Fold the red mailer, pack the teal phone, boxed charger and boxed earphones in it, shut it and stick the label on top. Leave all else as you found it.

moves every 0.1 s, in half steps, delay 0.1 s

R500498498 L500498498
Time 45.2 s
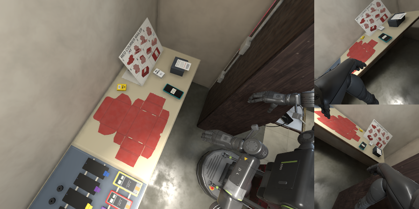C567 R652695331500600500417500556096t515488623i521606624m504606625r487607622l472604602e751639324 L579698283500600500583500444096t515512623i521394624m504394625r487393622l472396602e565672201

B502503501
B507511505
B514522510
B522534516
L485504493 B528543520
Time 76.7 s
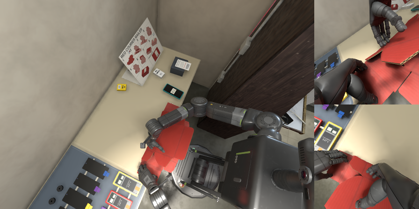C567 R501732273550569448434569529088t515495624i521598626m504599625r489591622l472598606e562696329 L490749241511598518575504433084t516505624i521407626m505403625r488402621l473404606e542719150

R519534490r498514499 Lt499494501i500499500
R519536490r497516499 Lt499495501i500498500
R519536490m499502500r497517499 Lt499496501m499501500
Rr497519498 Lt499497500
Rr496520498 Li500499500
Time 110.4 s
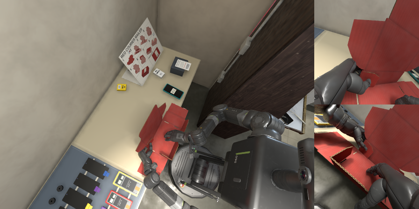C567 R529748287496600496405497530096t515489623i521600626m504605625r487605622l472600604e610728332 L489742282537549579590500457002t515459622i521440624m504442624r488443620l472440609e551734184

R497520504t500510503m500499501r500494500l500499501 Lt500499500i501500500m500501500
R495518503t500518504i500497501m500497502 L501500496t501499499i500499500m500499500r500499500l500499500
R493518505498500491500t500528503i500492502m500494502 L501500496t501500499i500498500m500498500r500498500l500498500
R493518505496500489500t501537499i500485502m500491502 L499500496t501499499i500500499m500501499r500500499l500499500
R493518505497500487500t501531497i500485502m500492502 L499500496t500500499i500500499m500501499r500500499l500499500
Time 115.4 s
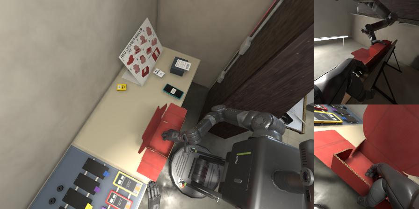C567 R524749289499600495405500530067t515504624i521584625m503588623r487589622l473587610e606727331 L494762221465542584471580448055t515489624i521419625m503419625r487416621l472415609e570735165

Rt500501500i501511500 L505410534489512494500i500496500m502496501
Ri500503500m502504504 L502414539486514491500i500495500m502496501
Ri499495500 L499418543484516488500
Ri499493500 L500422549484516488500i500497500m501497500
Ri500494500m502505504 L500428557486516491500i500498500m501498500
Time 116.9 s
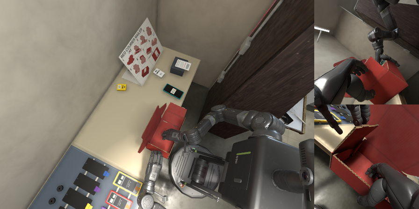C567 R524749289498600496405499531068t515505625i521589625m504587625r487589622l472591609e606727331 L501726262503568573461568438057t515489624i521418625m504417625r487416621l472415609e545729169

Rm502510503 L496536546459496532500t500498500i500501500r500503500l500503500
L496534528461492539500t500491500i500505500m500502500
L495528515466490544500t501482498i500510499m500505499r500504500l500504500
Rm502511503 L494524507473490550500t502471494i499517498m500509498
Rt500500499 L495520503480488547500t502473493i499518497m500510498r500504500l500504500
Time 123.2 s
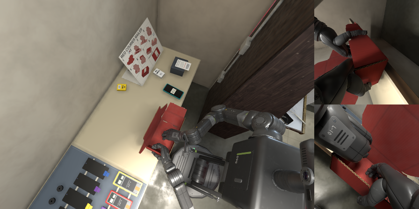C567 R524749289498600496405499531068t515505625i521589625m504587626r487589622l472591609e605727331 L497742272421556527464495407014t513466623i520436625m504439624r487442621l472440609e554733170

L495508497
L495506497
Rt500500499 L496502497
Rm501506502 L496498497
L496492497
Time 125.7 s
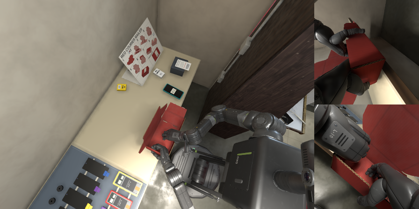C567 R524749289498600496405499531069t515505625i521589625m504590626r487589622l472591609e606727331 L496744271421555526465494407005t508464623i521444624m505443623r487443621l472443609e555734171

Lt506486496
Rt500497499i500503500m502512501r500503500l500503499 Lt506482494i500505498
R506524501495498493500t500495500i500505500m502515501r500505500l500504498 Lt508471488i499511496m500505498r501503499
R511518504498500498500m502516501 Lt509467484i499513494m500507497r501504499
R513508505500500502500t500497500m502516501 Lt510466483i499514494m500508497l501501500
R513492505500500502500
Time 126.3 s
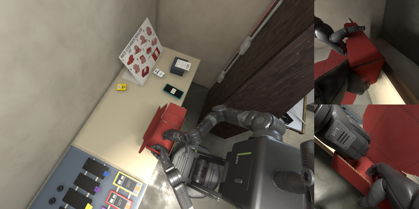C567 R525749289496600497405497531079t515500625i521593625m505594626r487594622l473592608e607727331 L496744272421555527465494407004t509463623i520444624m504444623r488444621l472443609e555734171

R514456503498500502500e494492511
R513416499m499497500 Lr500505498
R511400494m498490500 L498514498t511467483
R509412494499498496500t500502500i500498500m498500499r500498500l499502499 L498508498
R500446500494494489500m499498499 L498504498
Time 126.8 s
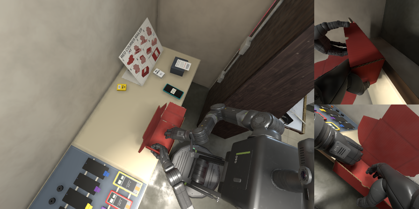C567 R529733288494600496405496531081t515500624i521593625m504599626r487594622l473591608e602726332 L495744272421556526465494407004t510462623i520444624m504443624r487444621l473444609e555734171

R489478506486488477500m500496499 L497498495
R479500512473482464500m500491500 L490498480
R475504513462476455500t500503500i500498500m500495500r500498500l499501500e462472517 L482498459498500500500
R477504514456474456500m500495500e469460539 L474500439500504500500
R484502517451474463500t500504500i500497500m500499500r500496500l499500500e484464539 L470502428t510473488i500513495m500507497r501504499
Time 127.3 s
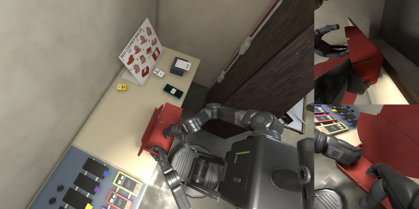C567 R526731290525594476405528513074t515503624i521590625m504593625r487591622l472591609e593720335 L493743266422557526464493407004t511462623i520443625m504443624r487444621l473444609e552731165

R514500542443476472500t501515500i500491500m500495500 L470502428500504500500t509477491i500511496m500506497r501503499
R548496573435478478500t500503500i500496500r500496500l500498500 L476500440t507481493i499509497m500505498r500502499
R578490598433482488500m500495500r500498500 L485500462t502493498i499504499m500502499r500501499
R587488602439486497500m500496500 Lt499500500i499500500m501500500r499500500
R575492573459496512500t500498500 Lt500500499i500499500m500499500r500499500l500499500
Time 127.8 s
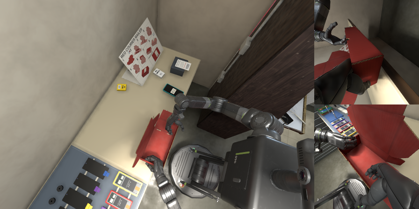C567 R537729305544567441411540479063t515508624i521585625m504587625r488587622l472589609e608718345 L488743254422557527462493408006t511464623i520442625m504443624r488444621l473444609e549724152

R555496532483506525500t500502500i500498500r500498500l500497500 L502500500500498500500i500500499
R544502495505520542500r500497500 Lt500499499i500500499r500499500l500498500
R547506479520532559500t500510500i500494500m500498500e651528452 L500500498500496500500t500501500i500497500m500497500r500497500l500496500
R550508474528538569500t500501500i500499500m500499500e674530420 Lt502507500i500492500m500493500r500492500l501493500
R551508472532538570500m500498500e672534371 L500496498500496500500t503505501i500495501m500495501r500495500l500493500
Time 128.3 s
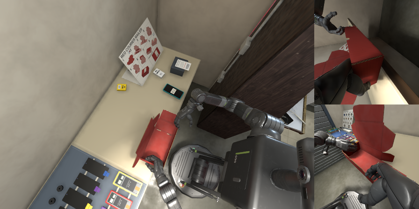C567 R548730307506579439400504495054t515514624i521581625m504585625r488584622l472586609e640723338 L488743254422557526464493407013t511466623i520438625m504439624r488440621l473439609e550725153

R544510475530536563500e654522348 L500476500500496500500t503508501i500493500m500492501r500492500l500490500
R537510477526532552500e632506346 L500448500500496500500t502503501i500499500m500497501r500497500l499495500
R523508486517522534500e588492392 L498430502500496500500t501507501i500495500m500494501r500493500l499493500
R509504494509510516500 L498430502500496500500t501502500i501499500m500499500r500498500l500498500
L497450505498494489500t501506500i501494500m500494500r500494500l500494500e476500526
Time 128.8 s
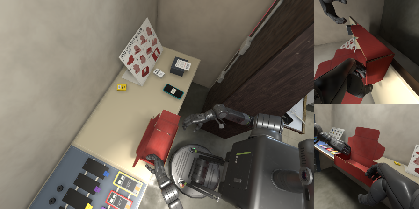C567 R554731304463583459407465514058t515510624i521583625m504584625r488584622l472586609e667725310 L488732254421557523467493406029t514475624i521431625m504431625r487431621l472429610e547725155

L499474512495496476500t501500500i500499500m500500499r500499500l500499500e466502534
L506490520488496450500t500505500i500494500m500495500r500494500l500495500e443496556
L511494525480498428500t500501500i500499500m500499500r500499500l500499500
L514494530475498413500t500507500i500494500m500493500r500494500l500494500
L515498534473498404500t500501500i500499500m500499500r500499500l500499500
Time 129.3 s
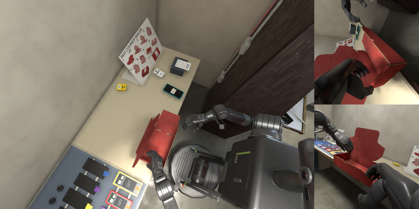C567 R554732304463583458407465514058t515510624i521583625m504584625r488584622l472586609e667725310 L491729258452587513467496406038t515480624i521426625m504426625r487426621l472424610e532722170

L517500536476498409500t500506500i500494500m500494500r500494500l500494500
L517502534479500424500t500501500i500499500m500499500r500499500l500499500
L515506528486500450500t500507500i500494500m500494500r500494500l500494499
L512508521493500474500t500501500i500499500m500499500r500499500l500499500
L509514514498500491500t500506500i500495500m500495500r500494500l500495500
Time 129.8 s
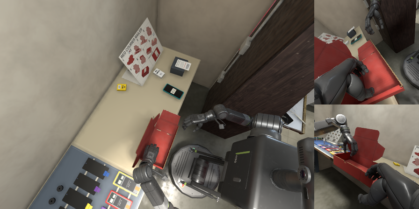C567 R554732304463583458407466514058t515510624i521583625m504584625r488584622l472586609e667725310 L497731265504600498467500406051t515486624i521420625m504420625r487420621l472418609e522717187

L508518512t500501500i500499500m500499500r500499500l500499500
L506526511t500506500i500494500m500494500r500494500l500494500
L504530511t500501500i500499500m500499500r500500501l500496500
L504536511t500506500i500495500m500495500r500495500l500495499e517516506
L504540509t501509500i500491500m500491500r500491500l500494498
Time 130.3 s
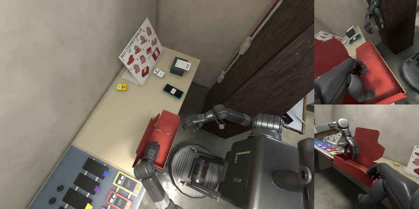C567 R554732304463583458407466514058t515510624i521583625m504584625r488584622l472586609e667725310 L499736267505600498467500406059t514490624i521416625m504416625r487416622l472412609e524718188

L505548507l500494498
L503554505
L502554502
L498546502t500501500
L498536500
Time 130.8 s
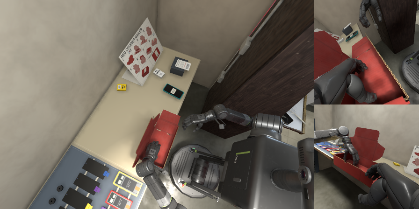C567 R554732304463583458407466514058t515510624i521583625m504584625r488584622l472586609e667725310 L499749269505600498467500406076t515499624i521407625m504408625r487407622l472406607e528722188

L498530500
L499532496
hold
Lm499496502
hold
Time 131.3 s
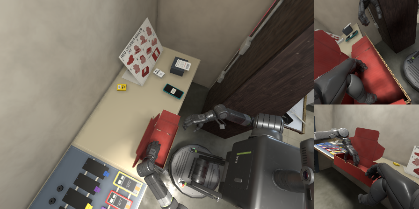C567 R554732304463583458407465514058t515510624i521583625m504584625r488584622l472586609e666725310 L500749270503600500467501406077t515501624i521407625m505410624r487407622l472406607e528722189

R496500501 Lt499498501m499495503
R493508503500500502500
R488532510501500506500 Lm498494503
R481556514501498513500t500498500i500502500m500502500r500502500l500502500 Lt499497500m498493503
R477574512504500519500
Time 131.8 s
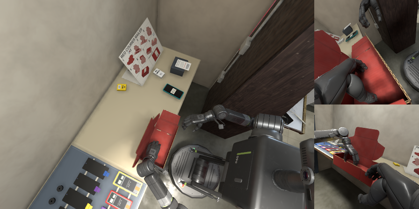C567 R553737305460581458409462513059t515510624i521583625m504584625r488584622l472586609e667724310 L500749270503600500466501406077t515500625i521407625m505410624r487407622l472406607e529723189

R472574508504504521500m500501500 Lt499497500m498492503
R459558510504512519500e490514469 Lm498492503
R446532513503516515500e467528464 Lm498491502
R434514511501518506500e447540450 Lt499497500m498491502
R431502500499518496500e434542445 Lt499496500m498490502
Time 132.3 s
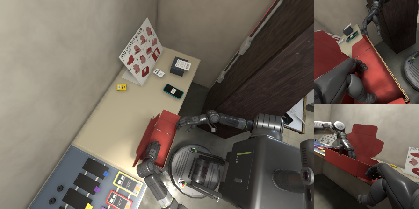C567 R543749308446576464416449519061t515509624i521585625m504584625r488586622l472588609e663729303 L499749269503600501466502406077t515500624i521407625m504409625r487407622l472406607e529723188

R432496484495516485500m500501500e426540446
R438492473494514478500t500501500i500499500m499500500r500497500l500497500e427532456 Lm497490502
R448490467493512476500t500508500i500497500m500498500e433526468 Lm497489502
R460488465493508476500t501516499i500493500m500495500r500495500l500495500e443520478 L498532498
R472490470494506478500t502528495i500487499m500491499e455514482
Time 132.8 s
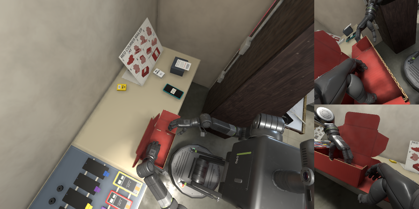C567 R531747302453581466413462530054t515513624i521581625m504584625r488583622l472585609e649735295 L499749269503600501466502406076t515499624i521407625m504408625r487407622l472406607e529723188

R479492473493506482500t502527494i500485498m500489499r500495500l500496500e464510486 Lt498497501m497489502
R484494478495504485500t499492501i500501500m500497500e473506490
R486492477495504487500t502490502i500503501m500499501r500497500l500495500e475506495 Lm497488502
R485492476494504489500t504496502i500502501r500493500l500492500e477504495
R490496481494504489500t502508499i500495500m500499500r500494500l500495500e482504498 Lm497487502
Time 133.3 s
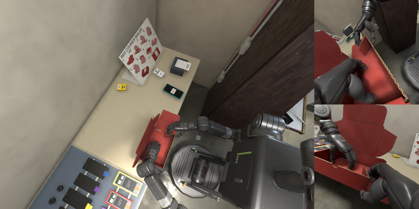C567 R528745296463586464410476536039t515521624i520574625m504575625r488576622l472576609e638738292 L499749269503600501466502406076t515499625i521407625m504409625r487407622l472406607e529723188

R493494484496504489500t501510498i500494499m500498499r500493500l500495500e485502503 Lm497487502
R497496487496504489500t501509498i500495499m500498499l500497500e488502508 Lm497487501
R496496489496502491500t500507499i500496499m500497500r500497500l500496500e491502512 Lm497486501
R497498493496500491500t501506499i500496499r500498500e492500517
R497496493497500493500t501506499i500495499m500497500r500498500e492500519
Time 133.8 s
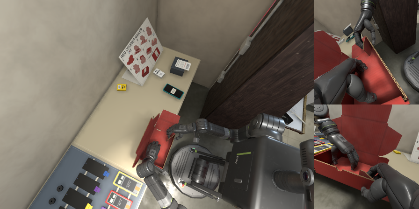C567 R527745292470587462409485539023t515532622i520567624m504572625r488569622l472570609e635739294 L499749269503600501466502406076t515498625i521407625m504408626r487407622l472406607e529723188

R497496493497500493500t501507498i500494499m500497499r500497500l500498500e494500521
R499496494497500493500t501508498i500494499m500497499l500498500e494500521 Lm497485501
R499496496497500493500t501508498i500495499m500497499r500498500l500498500e493498523 Lt499498500
R498496498497500493500t501508498i500495499m500497500r500498500l500498500e493498523
R498496498497500493500t501508498e493498523 Lt499499500
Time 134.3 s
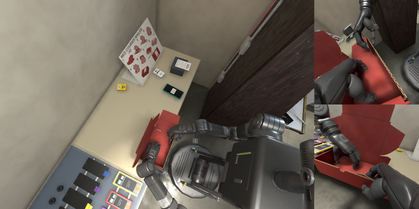C567 R528744290474588460408491539011t515538621i520561623m504567624r488565622l472568609e633739299 L499749269503600501466502406076t515498625i521407625m504408625r487407622l472406607e529723188

R498498498497498495500t502509497i500495499m500497500r500498500l500497500e495498523 Lm498485500
R498498500497498495500t502510497i500494499m500496500r500497500l500497500e495498523
R496498499i500493498m500496499e497498524 Lt498499500
R496498499498500498500t502511496i500491497m500497499r500498500l500498500e499496522
Rt503513495i500489497m500497499r500498500l500497500
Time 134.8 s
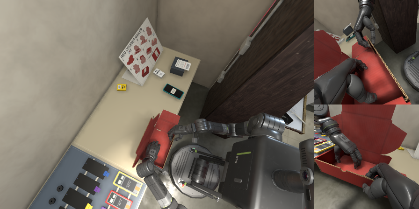C567 R528743289477588459408494539005t515541621i520560624m504562623r488562622l472564609e631738305 L499749270503600500467501406080t516499624i521407625m503402625r487407622l472406607e529723188

Rt503514495 Lm499492501
Rt503515494i500488496m500497500r500498500 Lt497498500m499494501
Rt503517493i500486495m500497500r500498500l500499500 Lt498497500i500501500m500496501
Rt503518492i500485495m500497500r500498500l500498500 Lt499492501i500504501m501502501
Rt504519491i500484494m500497499r500498500 Lt499488501i500506501m501504501
Rt504521490m500496498r500498500 Lt499490501i500504500
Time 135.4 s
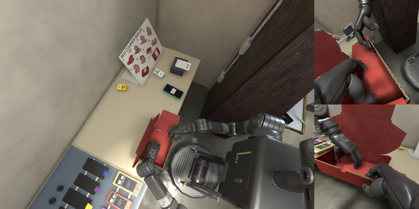C567 R529743290477588459408494539003t515542622i521560625m504559623r488558622l472560609e631738306 L499749270503600500467501406080t516500624i521409626m503402624r487407622l472406607e529723188

R496500499500500500500t503518492i499486495m500497499l500499500 Lt499489501
R496498501500502500500t502511496i499490497m500499500 Lt499488501
R493498505500506500500t501505498i499496499 Lt499490501
R492498509500508500500t500501500i500499500e498500508 Lt499492500i500501500
R492496511500508500500t500500499i501501500m500501500r500501500l500501500e498498512 Lt499493500i499500500
R491496514500508500500t500503499i501500500m500500499 Lt499494500m501503501
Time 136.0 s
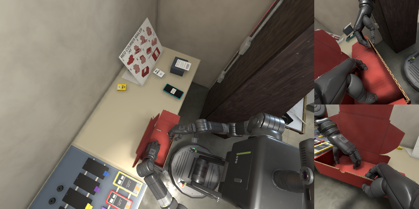C567 R528743290475588459410494543005t515539623i521559625m504558623r488557622l472559609e631738306 L499749270503600500467501406079t516500624i521410625m503401624r487407622l472406607e529723189

R493498515500508498500t500503499i500501500m500501500 Lt499495501i500499500
R494498517500510498500m500501500r500502500l500502500 Lt499496501
R494498517500510498500t499497499i500507500m500508501r500509500l500508500 Lt499497501
R494498519498510498500t499497499i500506500m500506502r500505500l500505500e496500509 Li500498500
R494498519498510498500t498495499i500508499m500507501r500508500l500508500e498498512
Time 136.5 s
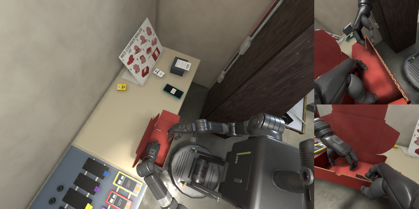C567 R527742293473588461413495549017t516532624i522565625m504563623r488563622l472565609e630738306 L499749270503600500467501406079t516500624i521410625m503401624r487407622l472406607e528722189

R496498518500512498500t499496500m500503501r500503500l500503500e497500505
R497498516500514498500t499491500i499509500m500508501r500508500l500508500e498500498 Li500498500
R497498516498516498500i499502501m500504501r500504500l500504500 Lt499496500i500499500
R498496518500514500500t500490500i500505501m500509501r500508500l500508500e502498502 Lt499495500
R500496520500510500500t500497500i500500501m500504500r500503500l500504500
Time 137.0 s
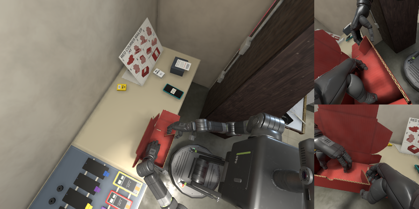C567 R527741297470588463419497558037t514521624i521574625m504572625r488571622l472573609e630738306 L499749270503600500467501406079t517500624i521410625m504402624r487407622l472406607e528723189

R510494533504502503500t500495501i500506500m500508500r500508500l501507500 Lt499496501
R516490548503494505500t500500501i500501500m500501500r500502500l501502500 Li500498500
R505480575492488511500t500495501i500506500m500506500r500507500l501505500 Lt499497501
R477468599472484515500t501494500i500506500m500506500r500507500l500507500
R440456620453484521500
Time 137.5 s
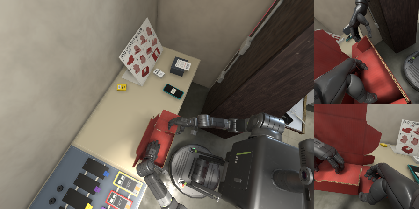C567 R529738308467586461418494556051t515514625i521580626m504580626r488580622l473581609e634734319 L499749270503600500467501406079t516500624i521410625m504402624r487407622l472406607e528723189

R415450625440486524500 Lt499495500i500499500
R402452590441492527500 Lt499494500m500503501
R401460534452498525500 Li499499500
R408476479468502518500 Lt499495501
R416488454
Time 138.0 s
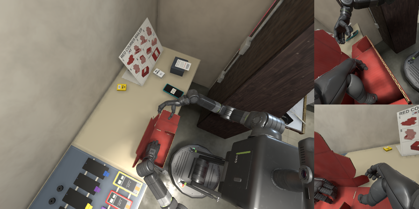C567 R511728327459557429414500550059t515510624i521584626m504584626r488585622l473586609e622730330 L499749270503600500467501406079t517501624i521411625m504402624r487407622l472406607e529723188

R429496461495502503500 Lt499496501i500498500
R439500481
R449502501
R453502511
R460500516 Lt499496500
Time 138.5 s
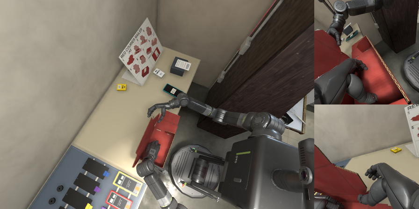C567 R494726321455550426414500551060t515510624i521584626m504584626r488585622l473586609e606730326 L499749270503600500467501406079t516501624i521410625m503402624r487407622l472406607e529723189

R466500517t500501500 Lt499495500
R478504526
R490506539t500504500 Lt499496501
R494520548 Lt499497501
R486534546500502500500t500505500 Li500498500
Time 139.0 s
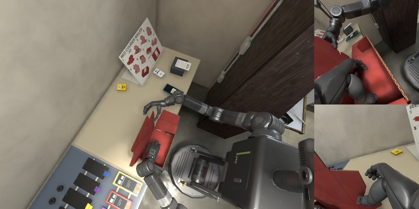C567 R489726327455550426414500551062t515507624i521584626m504584626r488585622l473586609e602727329 L499749270503600500467501406079t516500624i521410625m503402624r487407622l472406607e529723189

R473548529498504500500t500505500
R463556509500506500500t500501500 Lt499496500i500498500
R468544495t500499500 Lt499495500
R481524494
R494506499500502498500 Lt499496501
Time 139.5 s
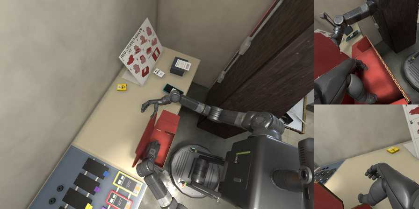C567 R484736332453550427416500554058t515511624i521584626m504584626r488585622l473586609e599727327 L499749270503600500467501406079t516501624i521410625m503402624r487407622l472406607e529723189

L501532494496500497500
Lt499497501
R498500502500500500500
hold
R496500501 Lt499495500i500498500
Lt499494500i500499500
hold
R494502501 Lt499495501i500498500
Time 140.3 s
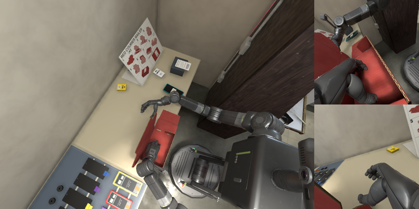C567 R484737332453550427416500554059t515510624i521584626m504584626r488585622l473586609e599727327 L499749270504600500467501406079t516501624i521411625m503402624r487407622l472406607e529723189

Lt499496501
R494500501
hold
Lt499497500i500497500
R496502499
R496506497
R499526494
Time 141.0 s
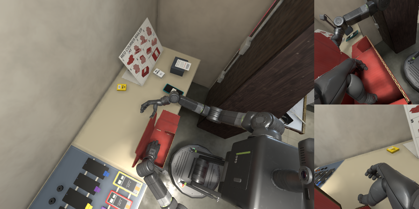C567 R483737332453550427416500554059t515510624i521584626m504584626r488585622l473586609e598727327 L499749270504600500467501406079t516501624i521411626m503402624r487407622l472406607e529723189

R506540489
R528534492
R550516494
R566504496 Lm500502501
R566502485
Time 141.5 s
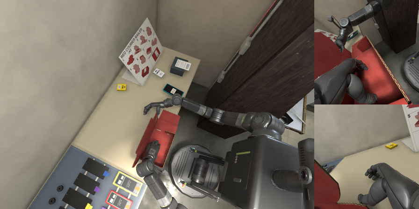C567 R490742330453550427416500554059t515510624i521584626m504584626r488585622l473586609e604730325 L499749270504600500467501406079t517501624i521410626m504402624r487407622l472406607e529723189

R556500469500498500500
R540500453500496500500t499499500
R521500441500494500500e525514468
R505502436498494500500t500501500i500498500m500498500r500498500l500498500
R489502434498492500500t500504500i500499500
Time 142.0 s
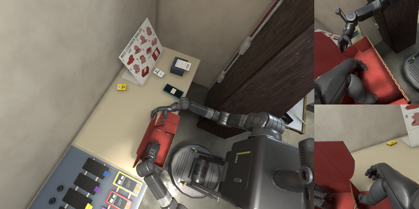C567 R501742321454550427415499553058t515511624i521584626m504584626r488585622l473586609e617733322 L499749270504600500467501406079t516501624i521410626m503402624r487407622l472406607e529723189

R482502441500490500500t501511499i500495499m500497499r500496500l500496500
R479502455500490500500t502522497i500489499m500493499
R480502469500492498500t502523496i500488499m500492499r500495500l500496500
R482500480500494498500t503526493i500485498m500489499
R484500487500496500500t501514496i500491498r500491500l500491500
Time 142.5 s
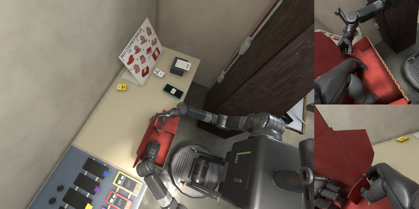C567 R498742309460550423411500546027t516532622i521572625m504576624r488579622l473581609e614735317 L499749270504600500467501406079t516501624i521410626m503402624r487407622l472406607e529723189

R488500489500496500500t499482504i500504501m500500501r500496500l500496500
R488500491500496500500t499477505i500506502m500501501r500496500l500496500
R489500492500496500500t499476504
R491502494500496500500t500494501i500498500m500497500r500496500l500497500
R493502494t501508499i500498500m500499500r500494500l500495500
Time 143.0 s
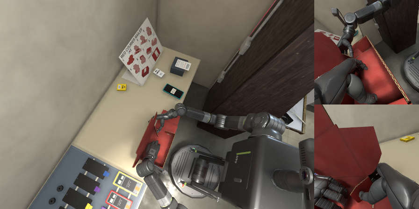C567 R496742306462550422410500543041t514516625i521571625m504572625r488572622l473574609e611734317 L499749270504600500467501406080t516501624i521410626m503402624r487407622l472406607e529722189

R491502494500496500500t501515498i500497499l500495500
R491502494
R491500496m500499500l500498500
R491502496500498498500t501505499i500499500r500499500
R490502498l500499500
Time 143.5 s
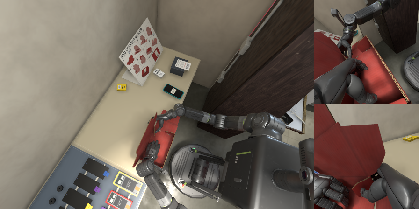C567 R495742305464550421409499541026t515528623i521568624m504570625r488567622l473569609e609734317 L499749270503600500467501406079t516501624i521410626m503402624r487407622l472406607e529723189

R490502498500498500500m500499500r500499500l500499500
R493502496498498500500t500504500i500498500m500499500r500499500l500499500
R493502496t500505500i500498500m500498500r500499500l500499500
R493502496500498500500t501506499i500497500r500499500l500499500
Rt501507498i500496499m500497499r500498500l500497500
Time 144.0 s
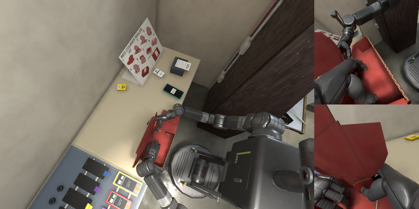C567 R494743304465550420408500540019t515533623i521565624m504568625r488565622l473567609e608734317 L499749270504600500467501406079t516501624i521410626m503402624r487407622l472406607e529723189

Rt501507498i500496499m500497499r500497500
Rt501507498i500496499m500497499
Rt501507498i500497500m500497500l500499500
Rt501508498i500497500r500499500l500499500
Rt501509498i500497500m500497500r500499500l500498500
